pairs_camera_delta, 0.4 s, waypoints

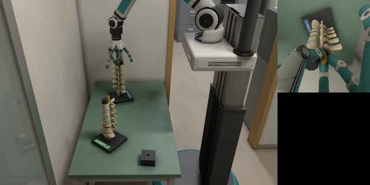R -136 -195 1630, -1 87 50, -60 -40 69, 9, tips 0 -11 147, 90 -29 144, 8 11 146, -8 11 146, -89 -29 145. Base. Camera 1679, 0 -86 -51

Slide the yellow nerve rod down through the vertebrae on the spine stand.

position x=+0 y=+0 z=+0 grip=+28 thumb thumb_x=+0 thumb_y=-16 thumb_z=+0 index index_x=+19 index_y=-6 index_z=-12 middle middle_x=+9 middle_y=+12 middle_z=+0 ring ring_x=-9 ring_y=+12 ring_z=+0 little little_x=-17 little_y=-5 little_z=-10 | base forward=+0 left=+0 turn_left=+0.0
